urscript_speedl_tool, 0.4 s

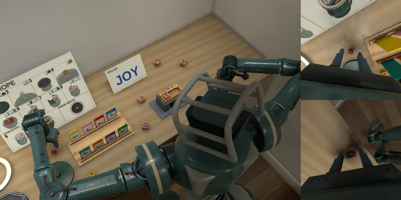R 330 1207 832, 1 100 -1, 14 -1 -99, 48. L -443 1178 545, 1 100 1, 100 -1 -10, 42. Base. Camera 1242, -1 84 55, 100 1 0

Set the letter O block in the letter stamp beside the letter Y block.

speedl(in_tool([0.000, 0.001, 0.011, 0.00, 0.00, 0.00]), a=5) # right
rq_move(160) # right
speedl(in_tool([0.000, 0.000, 0.000, 0.00, 0.00, 0.00]), a=5) # left
rq_move(158) # left
set_base([0.000, 0.000, 0.000])
